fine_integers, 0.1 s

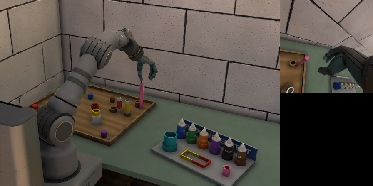R 637 -54 1042, -1 0 -100, 72 -69 0, 27, tips 13 19 105, 20 59 105, 6 59 105. Base. Camera -744 -634 1692, 82 36 -44, 41 -91 2
63746,-5406,104177,-28872,-12296,72,2719,1309,1935,10486,1991,5927,10527,559,5902,10523,0,0,0

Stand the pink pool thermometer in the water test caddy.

66891,-2582,102138,-28780,-12701,-13,2684,1304,1993,10437,2013,5927,10551,561,5860,10479,-12,6,0
